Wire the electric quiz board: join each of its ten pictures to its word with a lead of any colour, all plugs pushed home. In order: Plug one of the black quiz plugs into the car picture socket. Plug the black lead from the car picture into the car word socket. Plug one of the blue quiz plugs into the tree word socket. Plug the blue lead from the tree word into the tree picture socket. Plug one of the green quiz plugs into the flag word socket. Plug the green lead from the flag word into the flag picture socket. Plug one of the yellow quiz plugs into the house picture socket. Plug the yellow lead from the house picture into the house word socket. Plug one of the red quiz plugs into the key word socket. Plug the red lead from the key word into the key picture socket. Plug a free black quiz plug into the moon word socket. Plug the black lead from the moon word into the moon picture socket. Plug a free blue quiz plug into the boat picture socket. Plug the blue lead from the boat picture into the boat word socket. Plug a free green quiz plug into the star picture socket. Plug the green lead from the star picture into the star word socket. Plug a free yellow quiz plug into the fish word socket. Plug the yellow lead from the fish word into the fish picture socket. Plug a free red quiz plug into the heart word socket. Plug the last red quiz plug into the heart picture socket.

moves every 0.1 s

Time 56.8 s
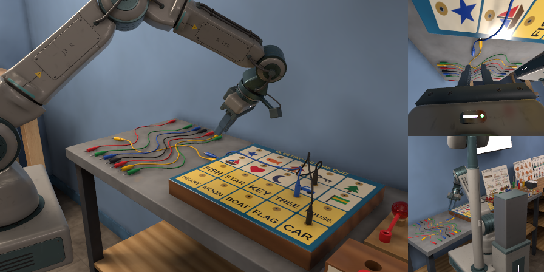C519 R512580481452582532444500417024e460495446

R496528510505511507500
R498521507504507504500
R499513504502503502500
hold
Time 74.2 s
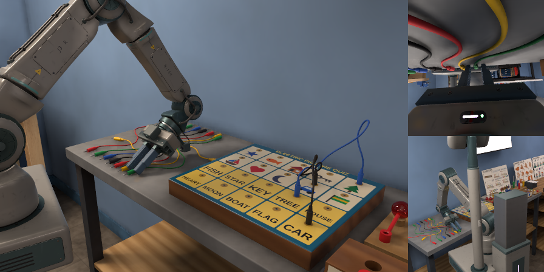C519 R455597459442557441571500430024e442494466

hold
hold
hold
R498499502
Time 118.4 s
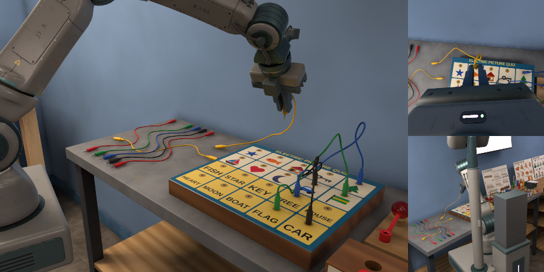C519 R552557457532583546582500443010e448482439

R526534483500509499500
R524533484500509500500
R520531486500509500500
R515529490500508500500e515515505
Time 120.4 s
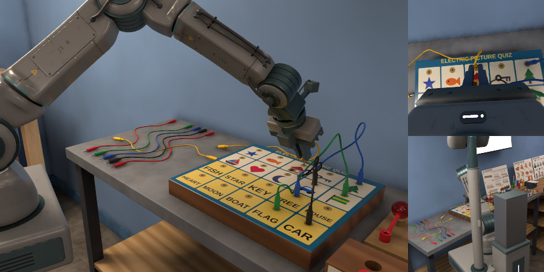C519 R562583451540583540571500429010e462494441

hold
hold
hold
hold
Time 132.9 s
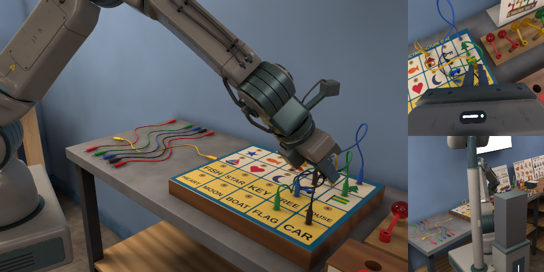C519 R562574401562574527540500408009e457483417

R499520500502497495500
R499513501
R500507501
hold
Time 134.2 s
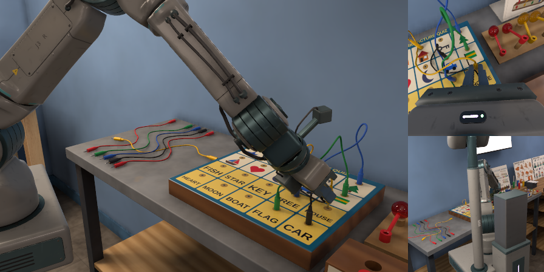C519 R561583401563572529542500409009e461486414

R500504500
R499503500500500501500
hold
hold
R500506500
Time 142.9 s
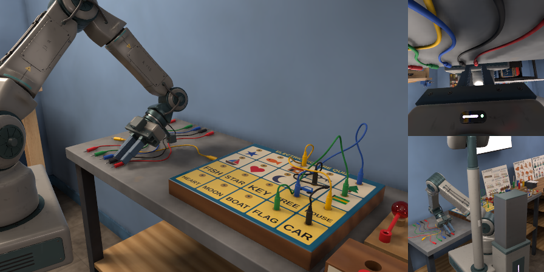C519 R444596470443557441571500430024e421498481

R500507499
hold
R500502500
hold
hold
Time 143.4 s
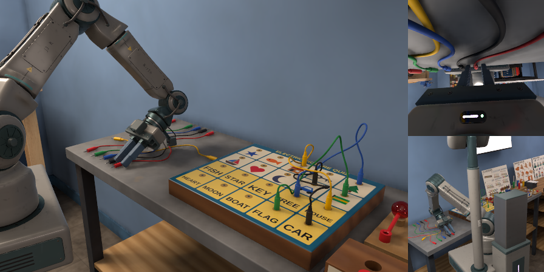C519 R444597470443557441571499430024e422499482

R499502500501500500476
hold
hold
hold
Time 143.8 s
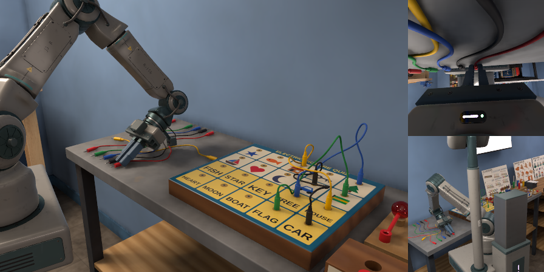C519 R444597469443557441572500430009e422499482

R499500501
R499496501e496497500
R501488499502502498500e495490494
R506479495504505496500e495480484
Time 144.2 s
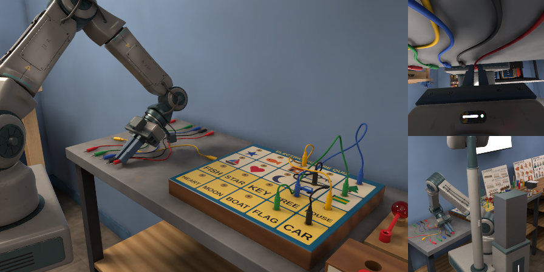C519 R444594469443560443570500429009e421497481

R515476488507508493500
R524478482508510490500
R531481477508512488500
R534483474508512488500
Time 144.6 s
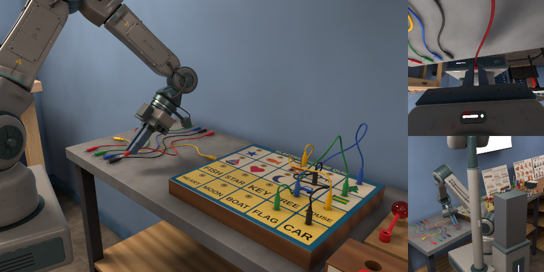C519 R455585462445574460558500419009e422486469

R536483473508512487500
R536483473508512487500e503482474
R535484473507512486500
R535485473506512486500
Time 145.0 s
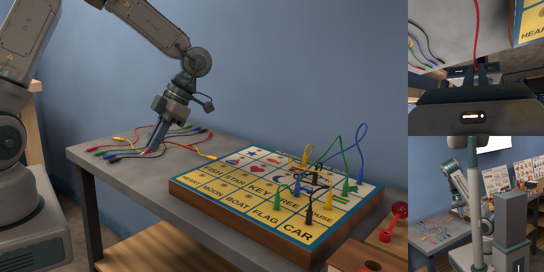C519 R470578451455587479543500410009e424478458

R535484473505512486500
R535484473505512485500
R534484473504511485500
R533484473504512485500
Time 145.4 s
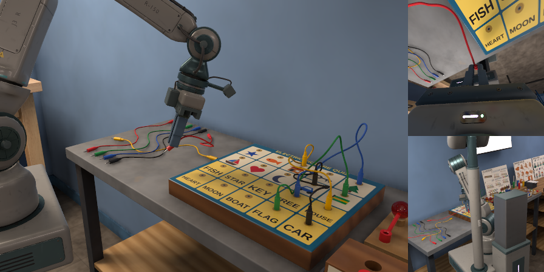C519 R485571440472596492527500404009e425473447

R533485474503512485500e497493484
R533485474502512484500e497494487
R534486476502512484500e498495490
R535487479501512484500
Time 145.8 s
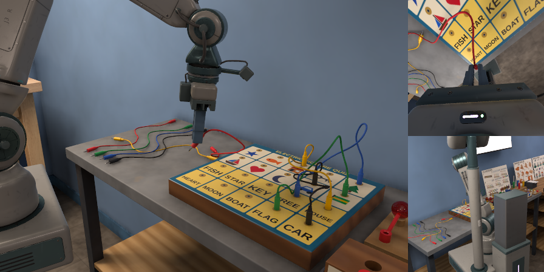C519 R500564429494600500509500400009e424471441

R536491484500512485500
R538495490500512485500
R541497494499512484500
R541498497498512484500
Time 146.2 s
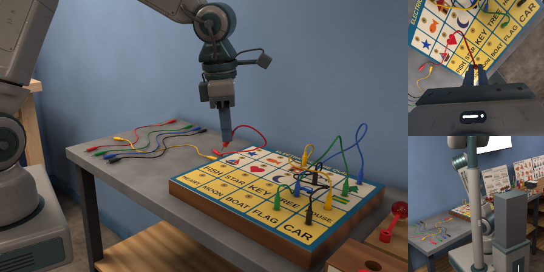C519 R517562426516599498491500400009e427472442

R541500498497512484500
R540502499497512484500
R536507499497512485500
R530514500496512485500e510517525
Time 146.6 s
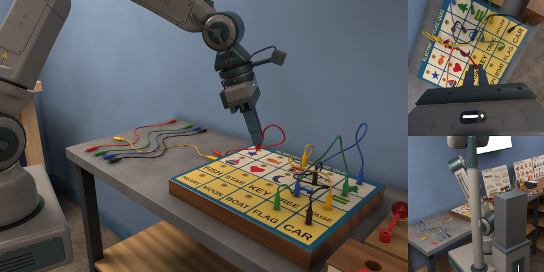C519 R532564425536593490474500404009e431476448

R522521501495512485500
R513525502494511486500
R505525501495509489500
R501523501497506493500
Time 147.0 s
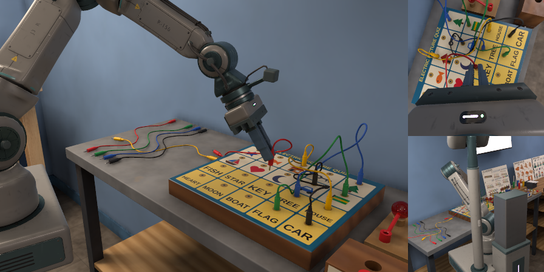C519 R538573426550584478460500408009e433484459

R499519501498504496500
R499513501
R499508501
hold
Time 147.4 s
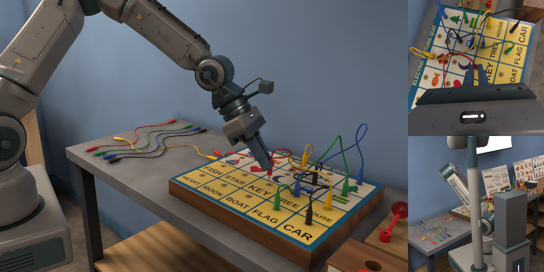C519 R537578426551582476458500409009e435486463

hold
hold
R500502499
R501504499
R501506499
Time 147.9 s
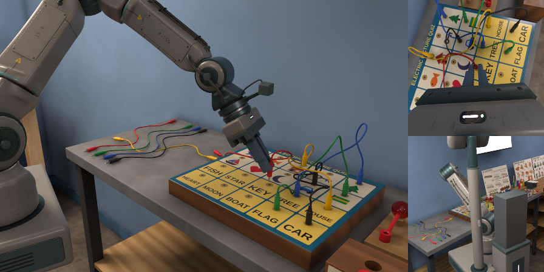C519 R537579426551582476458500409009e435486462

R500506500
R499505500
R500504500
R500503500
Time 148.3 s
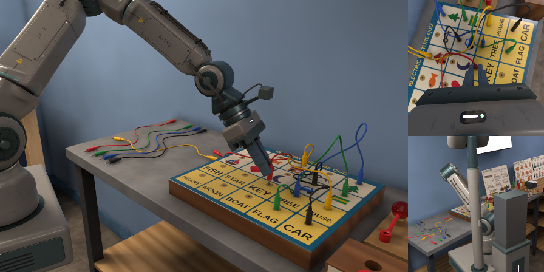C519 R537581425552582476458500409009e436487462

hold
hold
R500505500
R500508500
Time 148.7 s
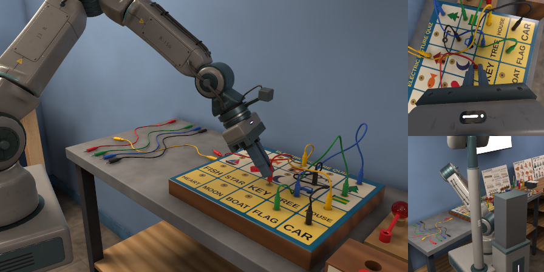C519 R537582425552582476458500409009e437487462

R500511500
R500512500
hold
R500508500501500501500
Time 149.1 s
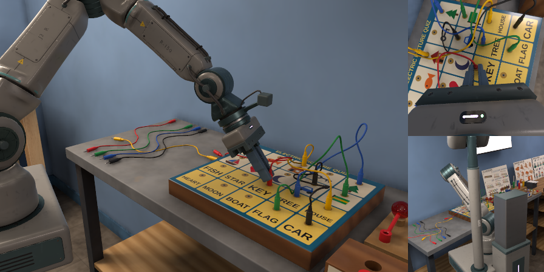C519 R537584425552582476458500409009e438488462

R500503500
R500500500
hold
hold
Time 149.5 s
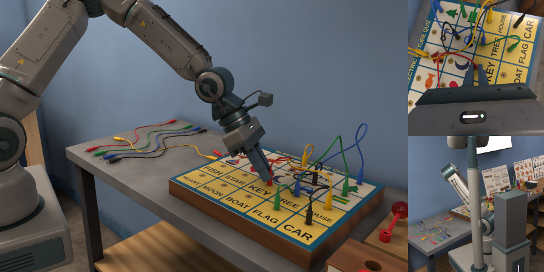C519 R537584425552582476458500409009e438487461

R500500500500500500510
R500500500500500500507
hold
hold
R499499500
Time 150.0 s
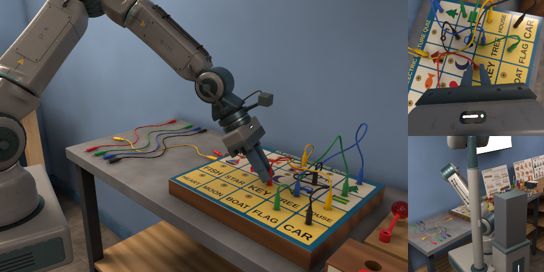C519 R537584425552582476458500409016e438487461

R497494502
R493488504500500501500
R488479506501500502500
R485472506502500504500
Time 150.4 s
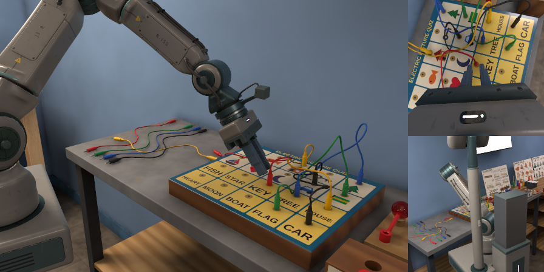C519 R535579427551583477458500409016e433485462

R488464505503500506500e480490500
R494459503503500507500
R497455501504500508500
R498455500504500508500
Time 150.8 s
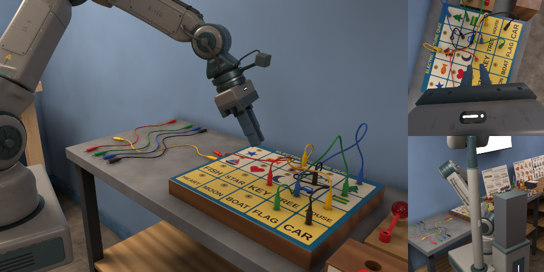C519 R531563429542589481458500409016e426481460

R499461499503500507500
R500471500502500506500
R500484500
R500494500
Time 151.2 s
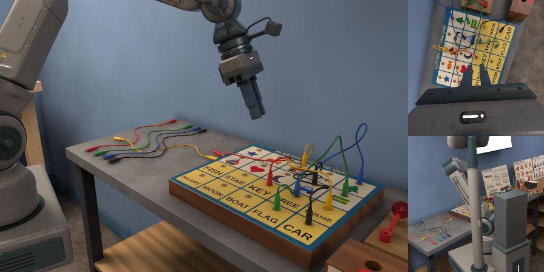C519 R530550428535592484458500409016e426478456

hold
hold
R499501505502501502508
R498501512503503505500
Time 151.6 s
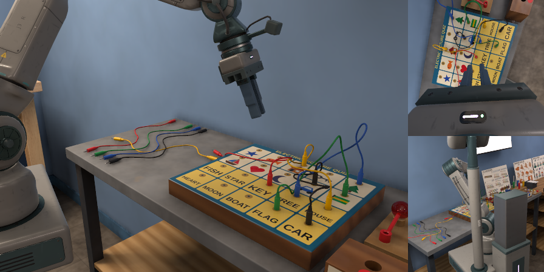C519 R530550429534593484458500409016e426478456

R496501522505505509500
R494500531506507512500e514513510
R493500536508508514500e517514509
R493501538509509515500
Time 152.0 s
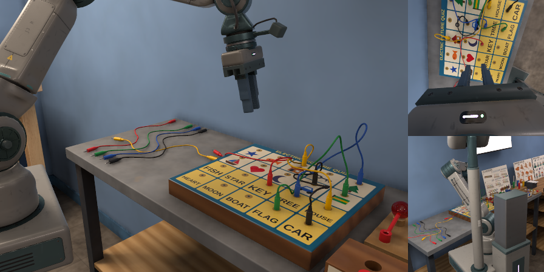C519 R528550441517598490449500414024e432483459

R493500537510509515500
R492500538511509514500
R492501538512509514500
R493502537512509514500
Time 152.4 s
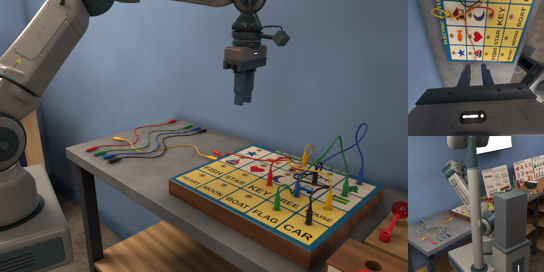C519 R524551457496600503438500421024e439487460

R495507533512508513500
R495513529513508512500
R496522523513509512500e518513499
R497529518513509512500e520515499
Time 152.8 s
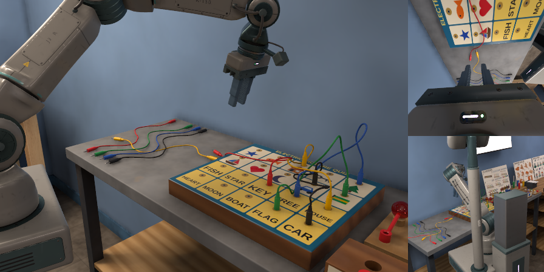C519 R521556470479595522429500430024e447492459

R498533515514509512500e520515497
R499531512514509511500e520514495
R499529510513508509500e518514495
R499528509512507508500
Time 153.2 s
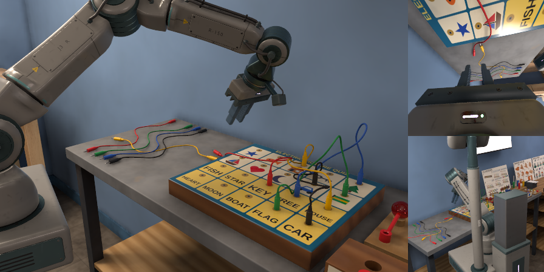C519 R521570475467585542421500439024e455498458

R499521507508505505500
R500514504505503503500
hold
R500502500
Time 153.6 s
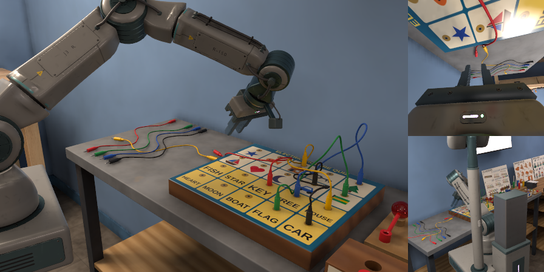C519 R520576477465579551418500443024e459501457

hold
hold
R495504507
R489510515500501501500
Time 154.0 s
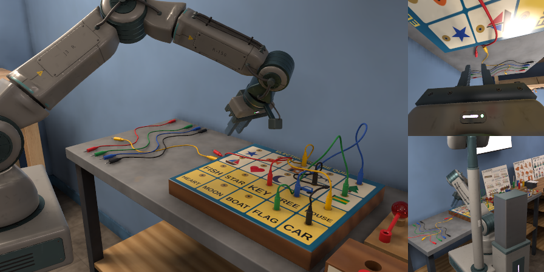C519 R520577478465579551418500443024e458501457

R483517524501502501500
R481522527
R484527524501501500500e492506517
R489531517501502501500e498511515
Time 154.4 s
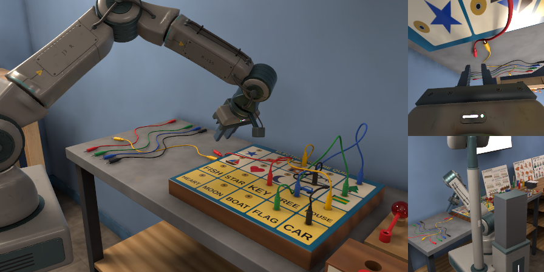C519 R512586488466578553416500445024e454502463

R494530509e503513510
R497525504
R498517502
R500511501
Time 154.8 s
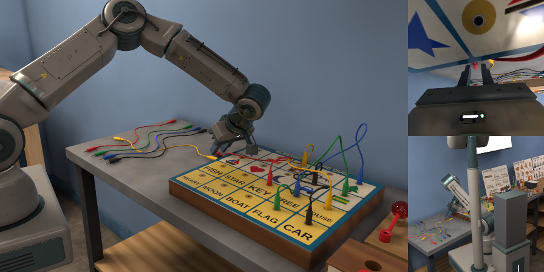C519 R510597491466577554416500446024e455507466

R500505500
hold
hold
R500502500500500500476
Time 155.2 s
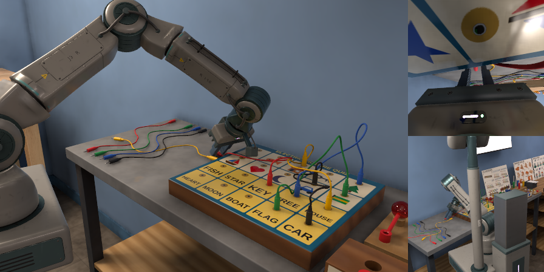C519 R510598491466577554416500446024e456507466

hold
hold
hold
R500499500
R500495500499500499500
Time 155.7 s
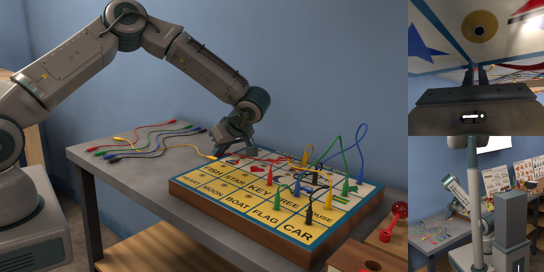C519 R510597491466577554416500446010e456507466

R501485499497499498500
R504473497493497496500
R509464493490496494500
R515457488487494492500e485487502
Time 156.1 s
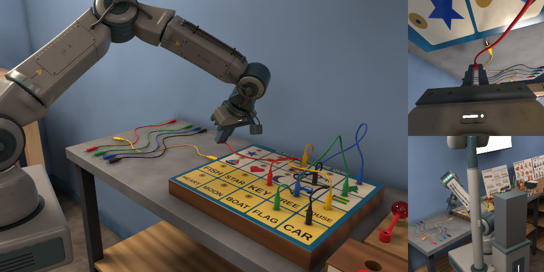C519 R513585489470585544418500443010e451502466

R520453483486494490500e488489501
R523452482486493490500e492492499
R524453480486494490500
R526456479486494489500
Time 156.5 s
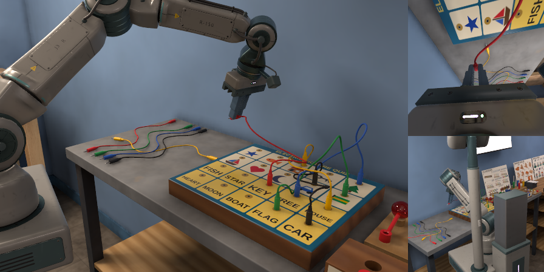C519 R523565481480595523424500435010e448498465

R529463477486494488500
R532473474486493488500
R536485471487493488500
R539493467488494488500e514513498
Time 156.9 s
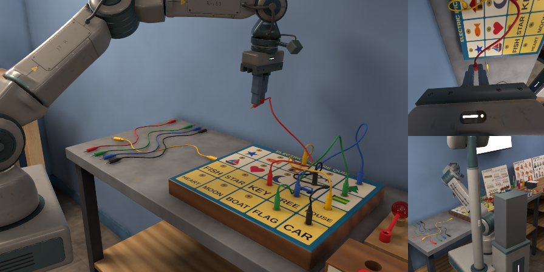C519 R537555470497600503431500428010e451499463

R540496466488494487500
R540498467488494486500
R540498466488493486500
R540498466488493486500
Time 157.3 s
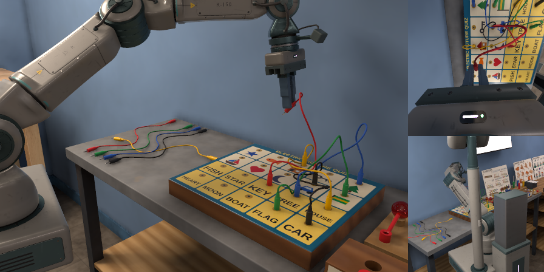C519 R555554456517598487438500422010e457504462

R540498466488494486500
R538500467489494485500
R534507471490493485500e502509506
R528516476490493485500
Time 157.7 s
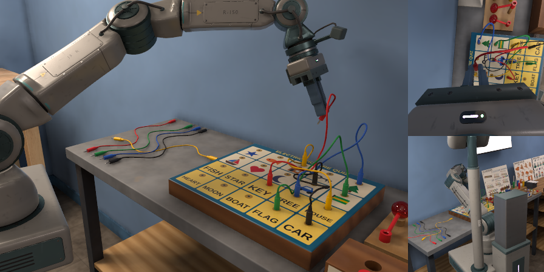C519 R570555444538589475446500416010e461508461

R520526484490494484500
R513534489490494484500
R506537493491494484500
R503535497492494485500
